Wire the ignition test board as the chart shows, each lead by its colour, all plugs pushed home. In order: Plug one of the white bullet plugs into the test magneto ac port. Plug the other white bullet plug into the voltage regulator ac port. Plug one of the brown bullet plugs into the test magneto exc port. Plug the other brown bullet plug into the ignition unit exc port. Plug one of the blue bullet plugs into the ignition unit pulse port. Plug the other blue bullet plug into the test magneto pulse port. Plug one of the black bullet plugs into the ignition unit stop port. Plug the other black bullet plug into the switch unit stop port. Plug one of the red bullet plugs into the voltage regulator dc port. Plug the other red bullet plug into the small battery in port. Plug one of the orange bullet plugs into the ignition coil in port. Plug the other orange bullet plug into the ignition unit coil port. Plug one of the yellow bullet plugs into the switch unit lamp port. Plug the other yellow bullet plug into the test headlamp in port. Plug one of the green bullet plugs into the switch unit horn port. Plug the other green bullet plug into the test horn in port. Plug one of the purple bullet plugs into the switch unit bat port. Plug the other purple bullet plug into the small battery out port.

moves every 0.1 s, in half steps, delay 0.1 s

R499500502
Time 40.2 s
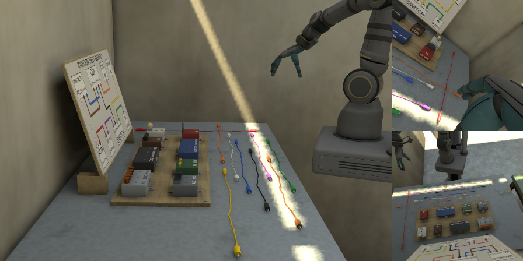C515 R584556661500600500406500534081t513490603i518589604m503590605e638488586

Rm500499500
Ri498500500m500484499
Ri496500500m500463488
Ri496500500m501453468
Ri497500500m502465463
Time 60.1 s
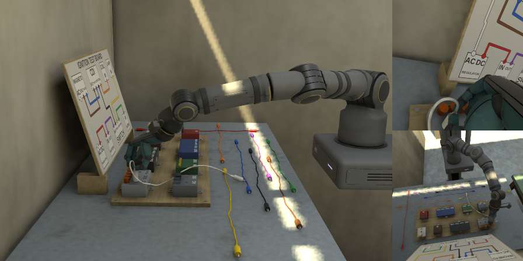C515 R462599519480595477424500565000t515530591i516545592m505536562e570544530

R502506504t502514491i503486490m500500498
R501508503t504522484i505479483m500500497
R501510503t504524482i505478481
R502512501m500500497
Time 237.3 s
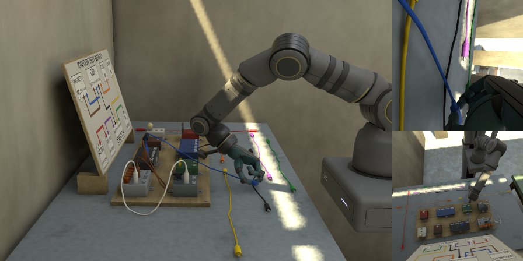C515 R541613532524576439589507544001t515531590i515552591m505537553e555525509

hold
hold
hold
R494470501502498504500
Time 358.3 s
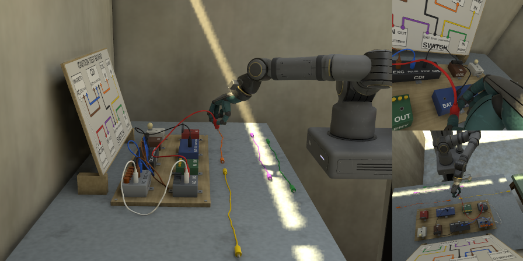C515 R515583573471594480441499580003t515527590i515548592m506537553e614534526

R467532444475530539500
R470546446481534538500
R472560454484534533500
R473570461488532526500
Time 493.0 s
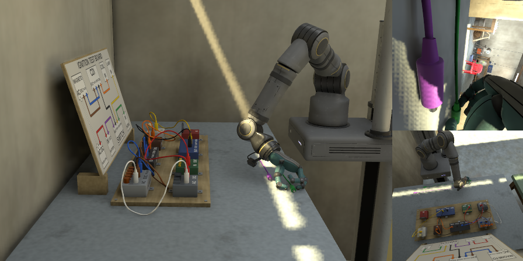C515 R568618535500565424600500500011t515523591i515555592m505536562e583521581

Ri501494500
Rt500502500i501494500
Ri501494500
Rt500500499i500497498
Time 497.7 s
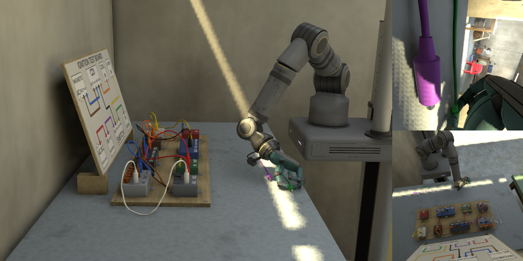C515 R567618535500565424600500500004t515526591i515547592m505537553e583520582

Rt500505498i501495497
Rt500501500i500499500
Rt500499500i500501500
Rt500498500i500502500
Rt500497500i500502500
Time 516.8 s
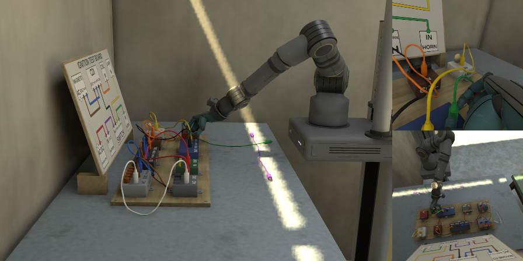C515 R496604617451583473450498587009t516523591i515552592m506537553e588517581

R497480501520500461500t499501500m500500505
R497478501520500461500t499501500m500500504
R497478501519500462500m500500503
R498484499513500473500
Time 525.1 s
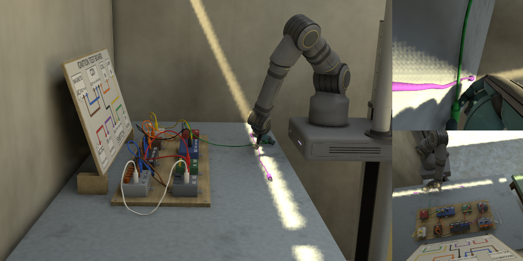C515 R569618650566563540448500585012t514522591i514557592m505537562e579515590

hold
Rt500502500i500497500
Rt501504500i501495500
Rt501504500i501495500
Rt500503500i500495500
Rt500502500i500495500
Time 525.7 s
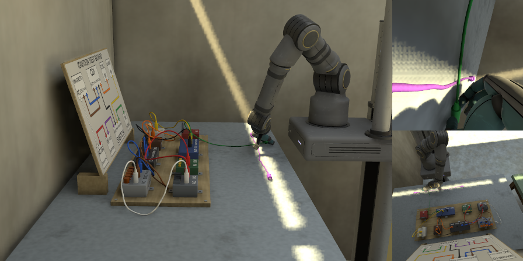C515 R569618650566563540448500585008t514524591i515553592m505537562e579515590

Rt500502500i501495500
Rt500499500i500499500
Rt500504497i501495497m500500499
Rt501510494i502490493m500500497
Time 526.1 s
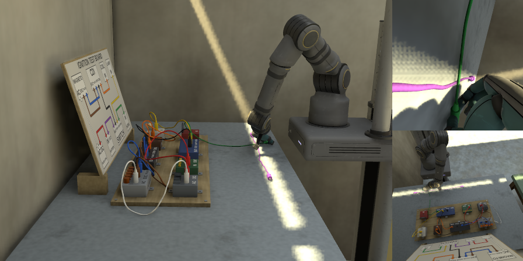C515 R569618650566563540448500585004t515526591i515549592m505537562e579515590

Rt502514492i503487491
Rm500500497
Rt502515493i503485492m500500497
hold
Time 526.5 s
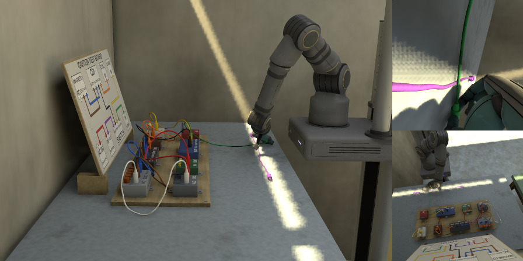C515 R569618650566563540448500585003t515527590i515548591m505537559e579515590

Ri503486491m500500497
hold
hold
Rt501515492m500500498
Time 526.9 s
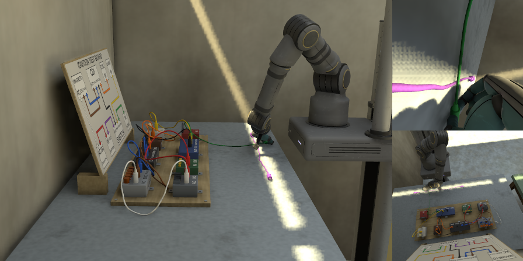C515 R568618650566563540448500585003t515527591i515548592m505537556e579515590

hold
hold
R499498502m500501499
R499494502
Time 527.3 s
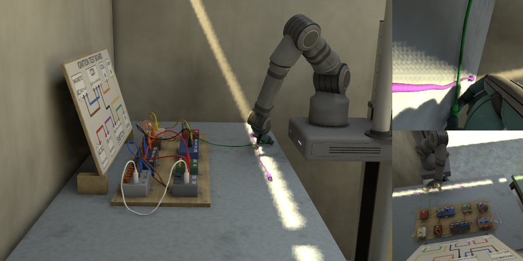C515 R568618650566563540448500585003t515527591i516548592m505537554e579515590

R499488502
R500482500
R500478500
R500476500
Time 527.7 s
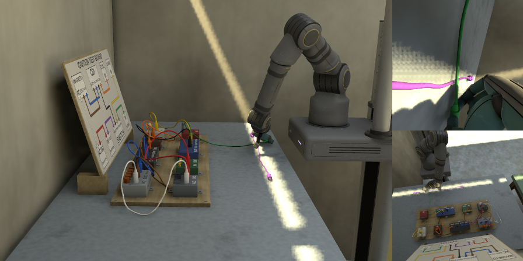C515 R568617650566563540448500585003t515527591i516548592m505538553e579514590

R501476503
R501482503
hold
R499494502
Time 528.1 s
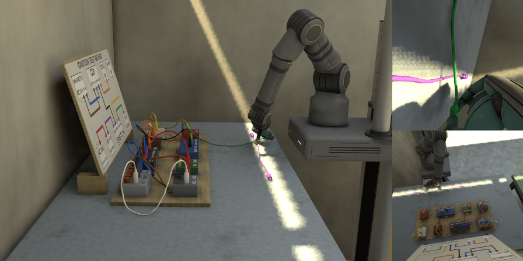C515 R569613650566563540448500585003t515527591i516548592m505538553e582511592

hold
hold
hold
R492470502501504503500
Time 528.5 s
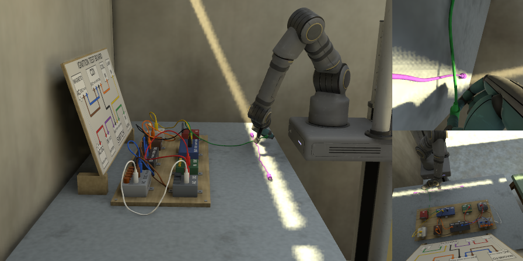C515 R569613650566563540448500585003t515527591i516548592m505538553e582510592

R485442502498510506500
R479424503498520515500
R479422503497530524500
R476426504498538529500
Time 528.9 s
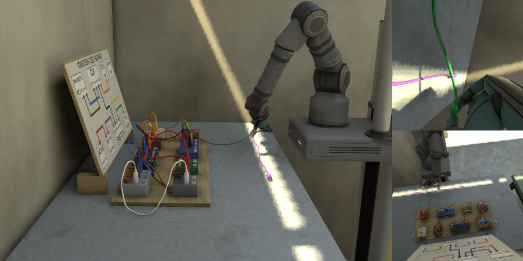C515 R566605650566566536453498588003t515527591i516548592m505538553e585505596

R473430504498542532500
R469434504500542533500
R465438504500542533500
R460440503503542533500
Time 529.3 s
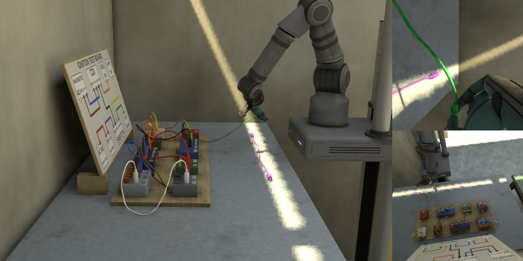C515 R562595650559577522473493596003t515527591i516548592m505538553e591498604

R456446503505540534500
R451452502506540535500
R447458502507538538500
R442464501507538538500
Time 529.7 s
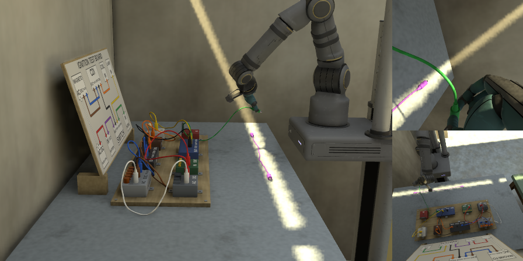C515 R555587650548587512496488599003t515527591i516548592m505538553e593495608

R439470499509536539500
R436478500510534540500
R434484499513530544500
R434490499514526545500e488516474
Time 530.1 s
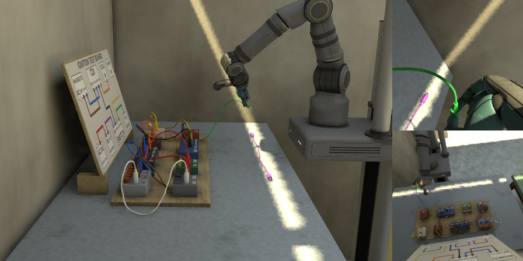C515 R546583649531595508518485597003t515527591i516548592m505538553e592495608

R436494497515522547500
R436498497515516547500
R436500497516510550500
R436504497514504552500
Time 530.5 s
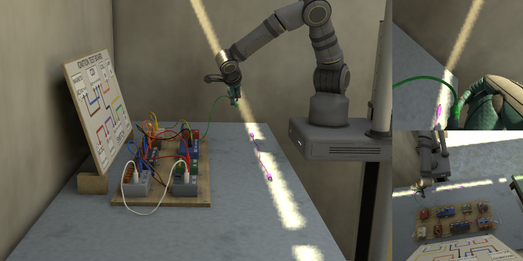C515 R535582649509599514533484593003t515527591i516548592m505538553e590498604

R436506497514498552500
R436508497512492552500
R437512498510486551500
R440518497508482550500
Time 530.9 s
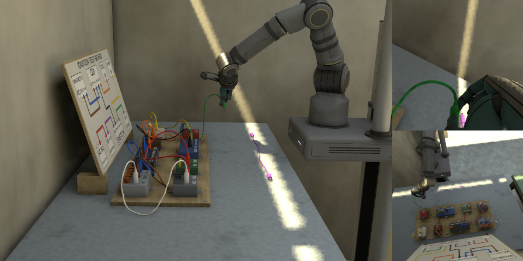C515 R526583649486597520536486592003t515527591i516548592m505538553e590500601

R442524499506480551500
R446534499502476549500
R452546501499474547500e496546436
R457560501498476541500e487570420
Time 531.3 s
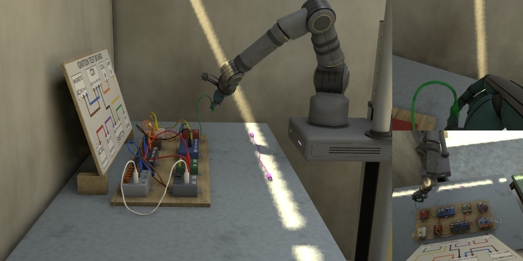C515 R515587648456587520529493596003t515527591i516548592m505538553e591502595

R460566503496478536500e478590415
R466560505498484525500e475584432
R475546506e476566456
R485530505t503515492
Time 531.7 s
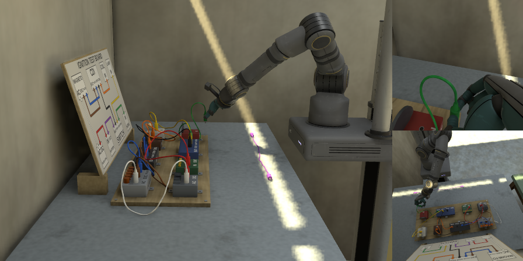C515 R508596648439578513519498598003t515527591i516548592m505538553e588514583

hold
R496506502499500502500
hold
hold
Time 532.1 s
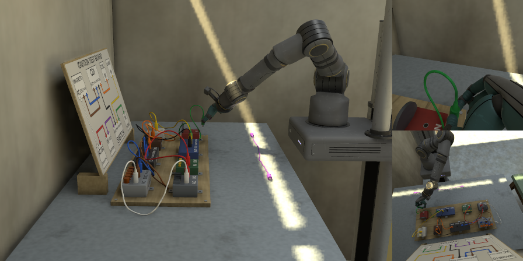C515 R507598648438577513518498598004t516527591i516548592m505538553e586519581

hold
R477502502499500497500
R457504501499500494500
R440508502
R438512504499500494500
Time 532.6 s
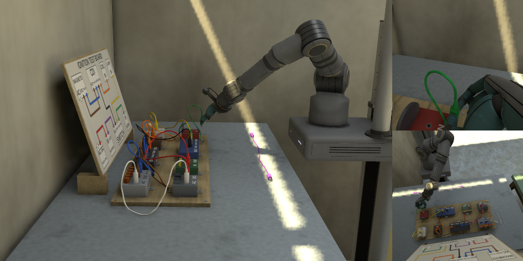C515 R505599648438577512518499598004t516527591i516548592m505538553e584519582

R453516503
R472518503499500497500
R487518501
R494514501
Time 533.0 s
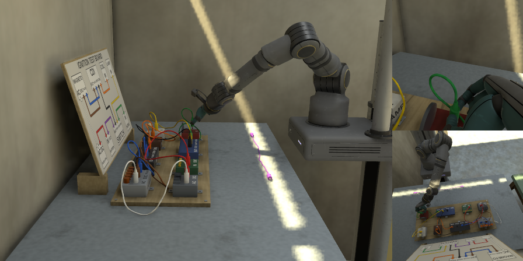C515 R497601649440579512518499598004t516527591i516548592m505538553e578521585

R499510502
R499508502
hold
hold
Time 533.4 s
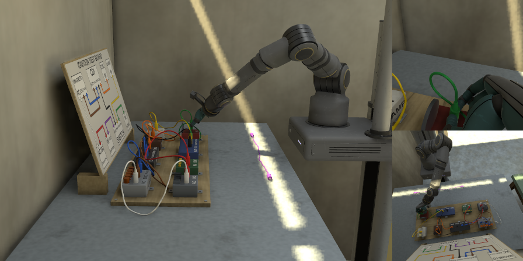C515 R496603649440579512518498598004t516527591i516548592m505538553e577522585

R500502500t500516491i503485490
hold
hold
hold
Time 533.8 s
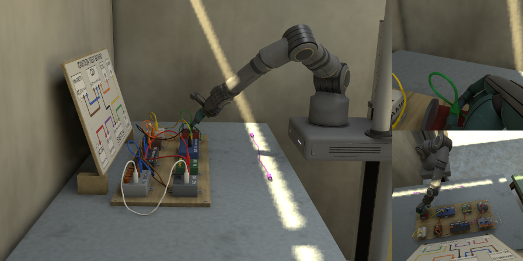C515 R496603649440579512518499598004t516527591i516548592m505538553e577522585

Rt501518490i504483489
hold
R500502500
R500504500t501519489
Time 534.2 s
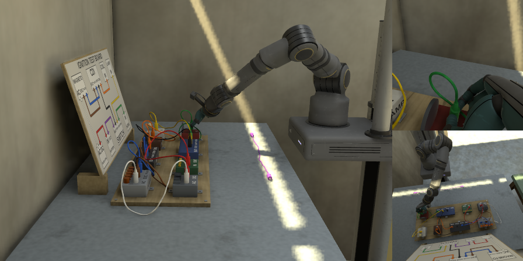C515 R496603649440579512518499598003t516527591i515548592m505538553e577522585

R500508500
R498510499
R498510499
R498510499
